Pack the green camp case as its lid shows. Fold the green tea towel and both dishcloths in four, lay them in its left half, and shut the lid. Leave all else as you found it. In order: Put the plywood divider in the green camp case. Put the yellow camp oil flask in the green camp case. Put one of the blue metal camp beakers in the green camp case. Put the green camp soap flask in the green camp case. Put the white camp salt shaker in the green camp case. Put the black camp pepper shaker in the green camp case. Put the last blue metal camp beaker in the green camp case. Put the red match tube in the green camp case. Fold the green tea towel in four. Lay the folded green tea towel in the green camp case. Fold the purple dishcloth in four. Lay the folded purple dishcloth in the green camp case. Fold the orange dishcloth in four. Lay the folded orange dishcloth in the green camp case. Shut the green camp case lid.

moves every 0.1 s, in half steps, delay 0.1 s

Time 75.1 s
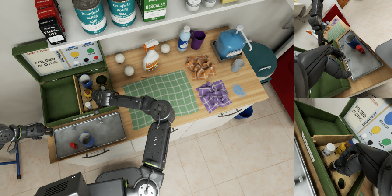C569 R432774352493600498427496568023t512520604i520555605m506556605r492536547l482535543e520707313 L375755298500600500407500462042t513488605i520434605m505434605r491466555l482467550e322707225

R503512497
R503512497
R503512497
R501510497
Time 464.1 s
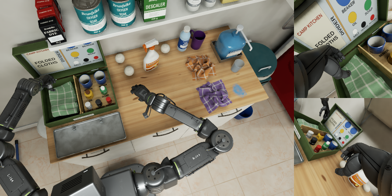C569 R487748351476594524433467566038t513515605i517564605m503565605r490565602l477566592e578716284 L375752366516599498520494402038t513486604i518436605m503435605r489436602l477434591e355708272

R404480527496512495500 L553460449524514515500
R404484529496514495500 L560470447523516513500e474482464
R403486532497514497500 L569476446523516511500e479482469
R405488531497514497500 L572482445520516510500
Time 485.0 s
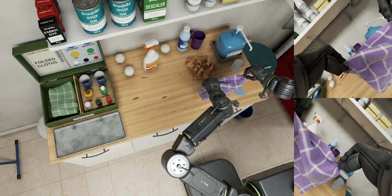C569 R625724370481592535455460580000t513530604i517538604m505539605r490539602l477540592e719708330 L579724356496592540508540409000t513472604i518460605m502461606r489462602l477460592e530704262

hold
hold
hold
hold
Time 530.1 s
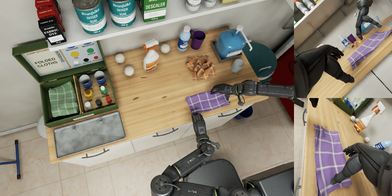C569 R612782364499600500408499540081t513490603i518589604m503589606r489590603l476588586e705725336 L575779323496581558507558419071t513503605i518419605m503419605r490419602l477420590e519737237

R477506493501458502500 L506506462540502501500e501526472
R479506492501458502500 L507508464541502503500e503526484
R479508492501458502500 L508510468539502504500
R479510492501462502500 L511514469539502504500
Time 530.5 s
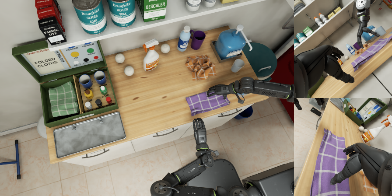C569 R607783363499600500401499515081t513490603i518589604m503589606r489590603l476588586e701728336 L576780317496565576504576435071t513503605i518419605m503419605r490419602l477420590e519741232

R479512492501466502500 L513518468540502501500
R480514492500470500500 L513524470542502501500e516554503
R480516492500472500500 L514526472543500503500e520562504
R480518490500472500500 L515528476543500503500e525570500
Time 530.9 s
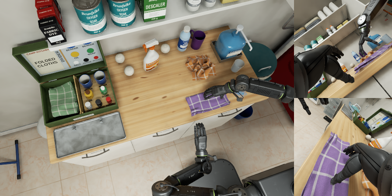C569 R603785362498600499400498494081t513490603i518589604m503589606r489590603l476588586e695733336 L578783313496544589503590456071t513503605i518419605m503419605r490419602l477420590e521748231

R480518492500472500500 L516530478541500503500e533578485
R482518491502474499500 L515530480539500502500e536578469
R485514492503478501500 L513526483532500502500e539574460
R489510493501482502500 L510520486526500502500e535558465
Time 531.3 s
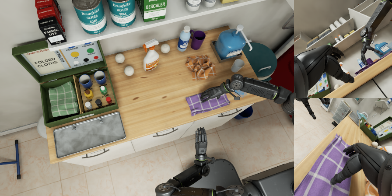C569 R599789361499600499402499478081t513490603i518589604m503589606r489590603l476588586e688737335 L580787309495521598502598479071t513503605i518419605m503419605r490419602l477420590e526761229

R494508496500488500500 L509516489519500500500e527544474
R497504497500494500500 L506508494511500501500e517524486
L503504497
hold
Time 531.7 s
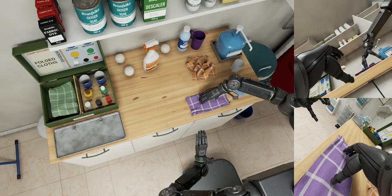C569 R598790360498600499404498471081t513490603i518589604m503589606r489590603l476588586e685739335 L581789308495511599501599490071t513503605i518419605m503419605r490419602l477420590e531770224

hold
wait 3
R504498501
hold
hold
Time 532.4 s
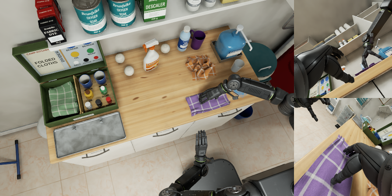C569 R598790361498600499404498471081t513490603i518589604m503589606r489590603l476588586e685739335 L581790308495510599501599490071t513503605i518419605m503419605r490419602l477420590e531770224

hold
R503500497
R503502497
R501504497
R502504499
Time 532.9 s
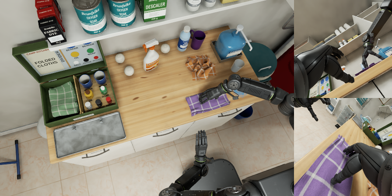C569 R598791361498600499404498471081t513490603i518589604m503589606r489590603l476588586e685739335 L581790308495510599501599490071t513503605i518419605m503419605r490419602l477420590e531770224

R501506497
R503506497
R503506497
R502506499
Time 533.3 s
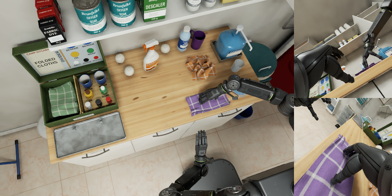C569 R598792360498600499404498471081t513490603i518589604m503589606r489590603l476588586e685739335 L581790308495511599501599490071t513503605i518419605m503419605r490419602l477420590e531770224

R502506499
R501506497
R503504497
R503504497
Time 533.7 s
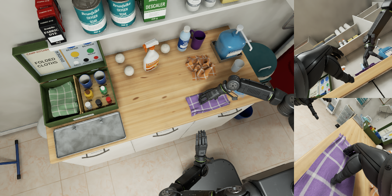C569 R598793361498600499404498471081t512489603i518589604m503589605r489590603l476588586e684740334 L581790308495511599501599490071t513503605i518419605m503419605r490419602l477420590e531770224

hold
R502502499
Rt501500500
hold
R501502497
R499502496500510500500
R496504493499520498500m500501500
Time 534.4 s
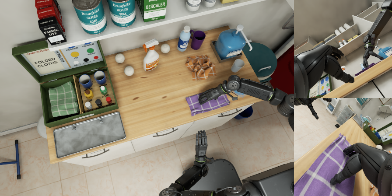C569 R598793361498600499404498471081t513489603i518589604m503589605r489590603l476588586e684740334 L581790308495510599501599490071t513503605i518419605m503419605r490419602l477420590e531770224

R493504492499528498500
R491502490499530498500t501501500
R489502493500532500500m499500500
R489502493500532500500
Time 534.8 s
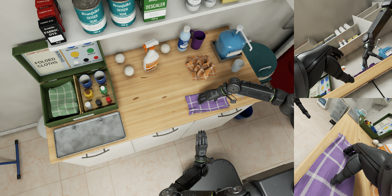C569 R596793359498600499401498487081t513489603i518589604m504590605r489590603l476588586e686739335 L581790308495510599501599490071t513503605i518419605m503419605r490419602l477420590e531770224

R489504493500532500500t501502500
R491502492500532500500
R491502492500534500500t501503500
R491502492500534500500t501503501
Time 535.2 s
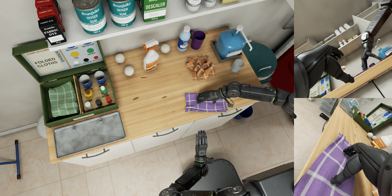C569 R594793358498600500400498506081t513491603i518589604m504590605r489590603l476588586e687737335 L581790308495510599501599490071t513503605i518419605m503419605r490419602l477420590e531770224

R491502490500534500500t501503501
R491502490499532498500t501503501m499499501
R489504491500532500500
R489504491500532500500t502501500
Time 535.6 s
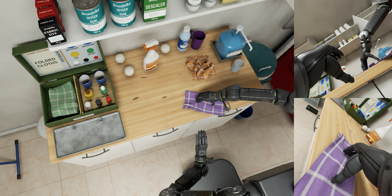C569 R592793357498600500403498526081t513493603i518589604m503590605r489590603l476588586e687734336 L581790308495510599501599490071t513503605i518419605m503419605r490419602l477420590e531770224

R489504493500532500500
R491502492499532498500
R494502496499522498500
hold
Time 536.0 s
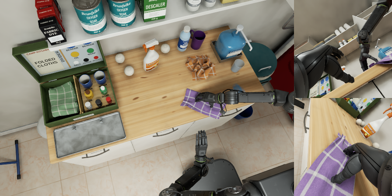C569 R590793356498600500410498544081t513493603i518589604m503590605r489590603l476588586e685732336 L581790308495510599501599490071t513503605i518419605m503419605r490419602l477420590e531770224

R501502497500504500500
Rt500501500
hold
hold
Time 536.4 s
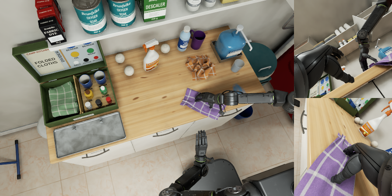C569 R590793356498600501411498546081t514493603i518589604m503590605r489590603l476588586e684732335 L581790308495510599501599490071t513503605i518419605m503419605r490419602l477420590e531770224

Rt500501501
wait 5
Rm501500500
Rt500500499
R499504498500508500500
R495504497499522498500t499500500
R490504495499534498500
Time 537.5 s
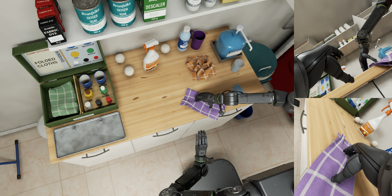C569 R590793356498600501412498547081t513493603i518589604m504590605r489590603l476588586e684732335 L581790308495510599501599490071t513503605i518419605m503419605r490419602l477420590e531770224

R488504496499538498500
R488504496500540500500m499500500
R490504495500540500500t501501500
R489504493500540500500
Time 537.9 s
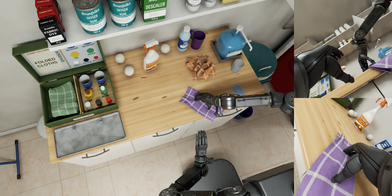C569 R588793355499600501424498564081t512493603i518589604m504590605r489590603l476588586e680733335 L581790308495510599501599490071t513503605i518419605m503419605r490419602l477420590e531770224

R487502494499538498500t502501500m498500500
R487502494499538498500
R488504496500540500500
R490504495500540500500t502500500m499499501
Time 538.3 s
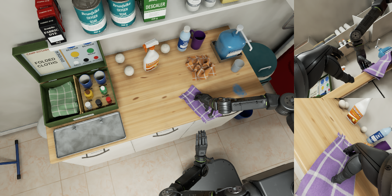C569 R586793354499600501440499580081t513493603i518589604m503590605r489590603l476588586e675734333 L581790308495510599501599490071t513503605i518419605m503419605r490419602l477420590e531770224

R490502495500540500500
R490504495500540500500
R488504496500540500500
R490504495500530500500
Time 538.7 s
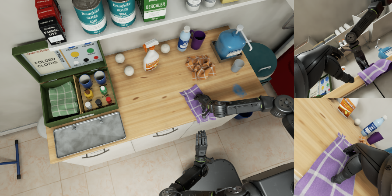C569 R583793354499600502461498592081t513493603i518590604m503591605r489590603l476588586e668735331 L581790308495510599501599490071t513503605i518419605m503419605r490419602l477420590e531770224

R496504495499518498500m499497501
R501504497m500497501
Rm500496501
hold
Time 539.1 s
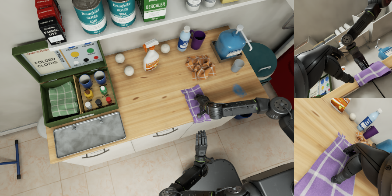C569 R582793353500600502474498596081t513493603i518590604m503591605r489590603l476588586e664736329 L581790308495510599501599490071t513503605i518419605m503419605r490419602l477420590e531770224

hold
Rm499496501
Rm499495501
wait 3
Rm500495501
hold
hold
Rm500495502
hold
Rt500501500
Rm500494501
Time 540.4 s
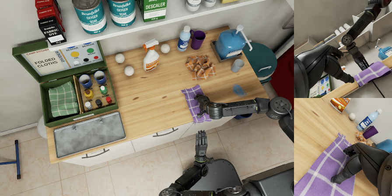C569 R582793353500600502474498597081t514493603i518590604m503590605r489590603l476588586e663736329 L581790308495510599501599490071t513503605i518419605m503419605r490419602l477420590e531770224

R501504497498500501500
Rt500501501
hold
R503504497m501495501
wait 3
Rt500500499
Rm500496501
hold
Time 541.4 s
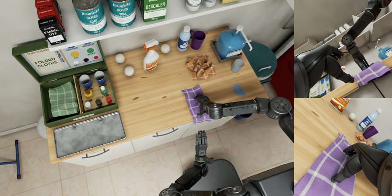C569 R582793353500600502474498597081t513493603i518590604m503589605r489590603l476588586e664736329 L581790308495510599501599490071t513503605i518419605m503419605r490419602l477420590e531770224

Rt500501501
Rm501497501
hold
Rt501500500
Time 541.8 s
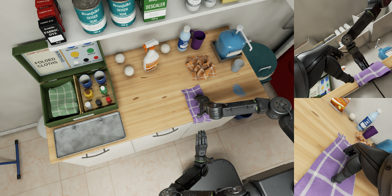C569 R582793353500600502474498597081t513494604i518590604m503589606r489590603l476588586e664736329 L581790308495510599501599490071t513503605i518419605m503419605r490419602l477420590e531770224

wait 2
R504490499498498501500t499509502i500496501m500495500r500496500l501497502e501482502 L518510511504498501500e518526505
R507476502498496501500t499510501i500490501m500490499r500490500l501493504e506460506 L533522525507494502500e542554512
R520454508498492501500t499508501i500488501m500489500r500489499l501492504e519436513 L550534543509490501500e568580515
R534440514501488502500t500504500i500488500m500488500r500490499l500491504e537432517 L555538551511488503500e582586519
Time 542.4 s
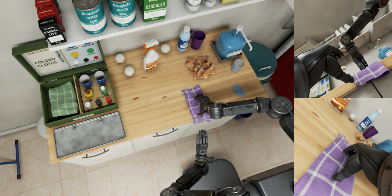C569 R582792353500600502473498596072t513499605i518584605m504584605r489585603l477585587e664733330 L583791310494508599501600492071t513503605i518419605m503419605r490419602l477420590e534774225

R555438520501480502500t500503500i500495500m500495500r500496500l500496502e567442524 L544532551509490501500e576570515
R572446527503470501500t500503500i500496500m500495500r500495500l500496501e593458526 L530522545e558548510
R585454533503464501500t500501500i499500500m499500500r500496500l500497501 L513512540e539530504
R590460536503462501500t500508500i500494500m500497500 L508508537e532524502
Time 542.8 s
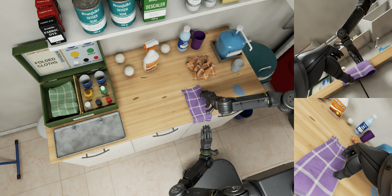C569 R590782357499600502463498593057t513505605i518574605m504574605r489576602l477577591e674722334 L591797319488503599500600497071t513503605i518419605m503419605r490419602l477420590e547787227

R589466534503464503500t500501500i500499500m500499500e617494510 L503506535e530520501
R585474529503466503500t500505500i500497500m500497500 L500504534e528518501
R580484526503470501500t500498500i500501500m500499500 L495502531e522514503
R573490524503472501500i500501500m500501500 L495500529e518512509
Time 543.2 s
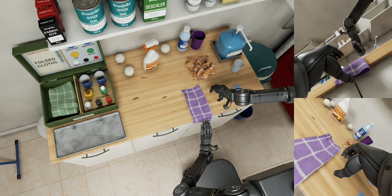C569 R605776363496600504443495582051t513508605i518571605m503572605r489573602l477574592e695720336 L591798325488503599500600497071t513503605i518419605m503419605r490419602l477420590e553791228

R568494522503472501500m500501500 L492498528e511508513
R566498521503474501500 L492498528
R563500517501476502500 L492498526
R556500515501480502500 L494500521
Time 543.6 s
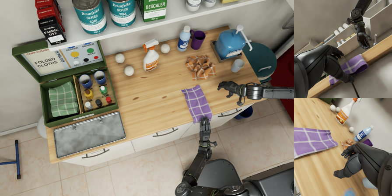C569 R617775368495600505430493571052t513507605i517572605m503572605r489573602l477574592e710720335 L590798331488503599500600497071t513503605i518419605m503419605r490419602l477420590e555792230

R544498511501484502500 L495500516
R530498507501488502500 L497498511
R516498503 L498498507
hold
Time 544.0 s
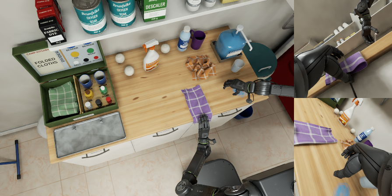C569 R626775370493600505422492563052t513507605i517572605m503572605r489573602l477574592e718721332 L589798335488503599500600497071t513503605i518419605m503419605r490419602l477420590e555792232

hold
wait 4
R499500496
hold
hold
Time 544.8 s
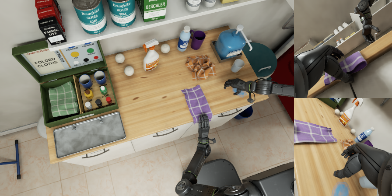C569 R626775371493600505422491562052t513507605i517572605m503572605r489573602l477574592e719721332 L589798335488503599500600497071t513503605i518419605m503419605r490419602l477420590e555792233

hold
L501496496
L500492494
L499488492
L501486489
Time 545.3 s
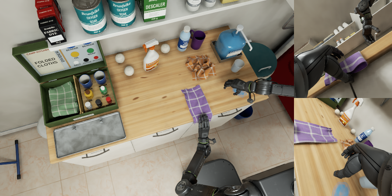C569 R626775370493600505422492562052t513507605i517572605m503572605r489573602l477574592e719721332 L589798335488503599500600497071t513503605i518419605m503419605r490419602l477420590e555792232

L502484487500500500500
L504486486
L504486486
L504486486
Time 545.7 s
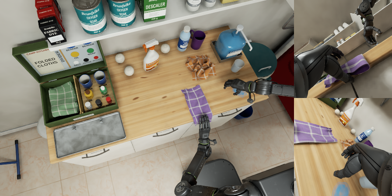C569 R626775370493600505422492562052t513507605i517572605m503572605r489573602l477574592e719721332 L589796333488504599500600497071t513503605i518419605m503419605r490419602l477420590e554792231

L504486486500500500500
L504486486
L504486486
L503484489
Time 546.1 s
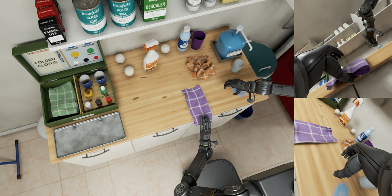C569 R626775370493600505422492562052t513507605i517572605m503572605r489573602l477574592e719721332 L590793331488504599500600496071t513503605i518419605m503419605r490419602l477420590e553791229

L503484489
L503484489
L504484488
L503484491
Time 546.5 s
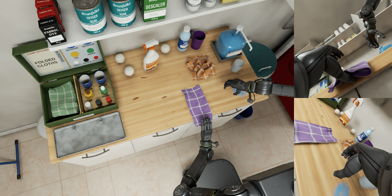C569 R626775370493600505422492562052t513507605i517572605m503572605r489573602l477574592e719721332 L590791329488504599500600496071t513503605i518419605m503419605r490419602l477420590e552791227

L502482493
L501482497
L499484503
L498488507
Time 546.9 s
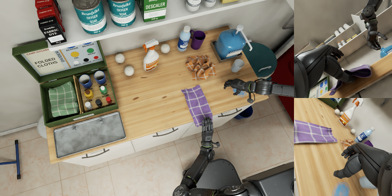C569 R626775370493600505422492562052t513507605i517572605m503572605r489573602l477574592e719721332 L590788328488504599500600496071t513503605i518419605m503419605r490419602l477420590e551790226

L497492511
L497494511
L497494509
L497496505
